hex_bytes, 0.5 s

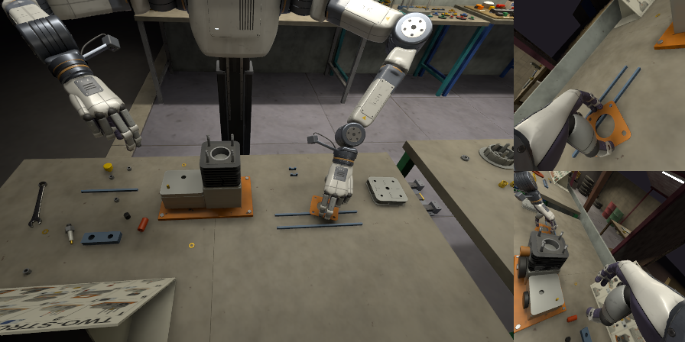R -276 354 426, 13 99 -11, 75 -17 -64, 51, tips 15 13 125, 24 80 126, 6 80 126, -10 40 66, -21 40 60. L 243 606 443, -1 99 -12, 30 12 95, 66, tips 15 -5 124, 24 -85 126, 7 -88 125, -10 -40 61, -21 -40 55. Base. Camera 626, 3 72 69, 100 -5 0

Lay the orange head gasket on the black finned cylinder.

80080080080080080078C8008008008008008008008008008008008008008008008637C66BF7EC81786E7738008008008008008008008008008037F57D37F27F47D5800800800
